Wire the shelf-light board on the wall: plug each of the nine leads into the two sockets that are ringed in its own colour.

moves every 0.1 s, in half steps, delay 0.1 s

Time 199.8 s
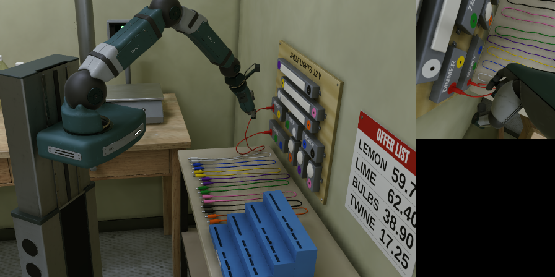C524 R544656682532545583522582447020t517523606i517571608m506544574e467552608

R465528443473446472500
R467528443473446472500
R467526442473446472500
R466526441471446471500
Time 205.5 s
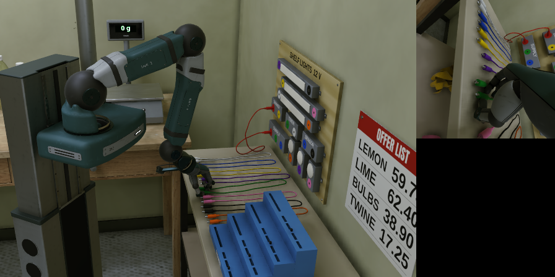C524 R503712609534591478554500584005t517531607i518559608m507544574e487576602

Rt500505497i501494496m500500497
Rt501508496i502490495
Rm500500497
Rt501507497m500500497
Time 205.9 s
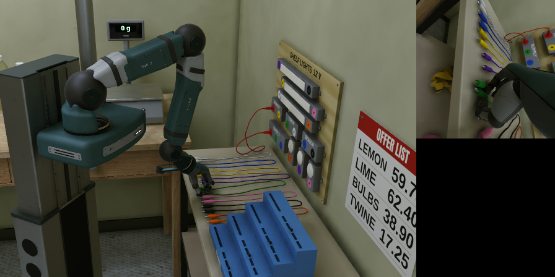C524 R503712609534591478554500584001t518534605i519557608m507544572e487576602

Rt501508497i502491495m500500497
Rt500506498i501493496m500500497
Rt500504499i501493497m500500497
Rm500500497
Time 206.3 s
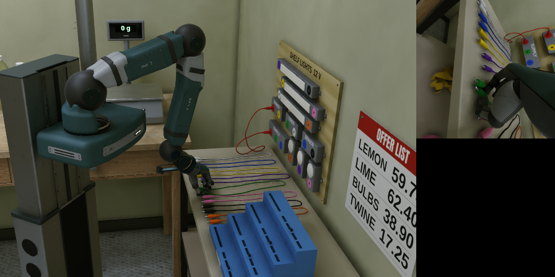C524 R503712609534591478554500584001t518535605i519557608m507544568e487576602

Rt500505498m500500497
R500494500m500500497
R500472500
R504452506506506502500t500504499m500501498
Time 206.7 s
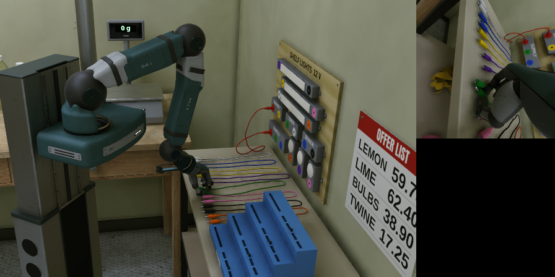C524 R502711609534591478553500584001t518535606i519556609m507544564e486573602

R513452522516518509500
R523466539526530515500i501494497
R530484553532538522500
R532496560536542523500
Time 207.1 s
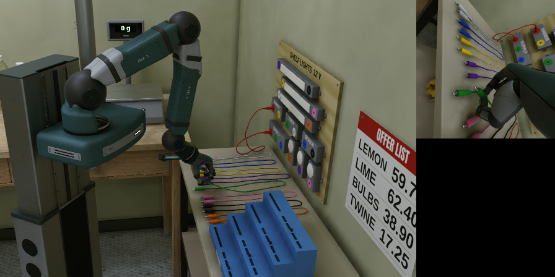C524 R505703615524596486566494575001t518534606i518556609m507545563e482565601

R531502562538544524500t501506498i502493496
R531504562538544524500t501507497i502492495
R531504562538544524500i502491495
R531504562537544526500t500508496i501490494
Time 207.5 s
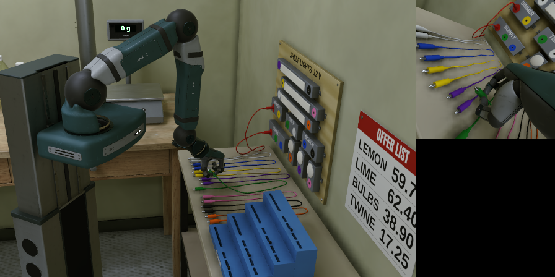C524 R511704628506600508586491549001t518535606i519556609m507545563e481566604

R530504559535544525500
R527508552530538521500
R517524533520526515500t501509496
R508534518514516508500
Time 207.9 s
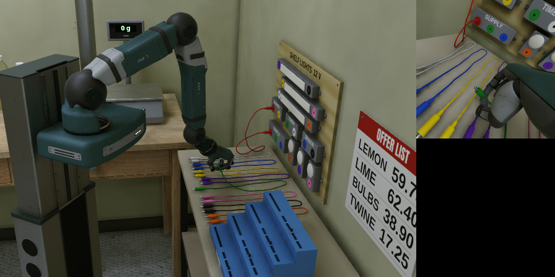C524 R516705641495595531598499522001t518535606i518556609m507545563e481570608

R502534512516516504500t501508496
R500526511523520501500t501505497i502493495
R499518513534528501500t500503499i501495497
R501514513543532500500i501495497
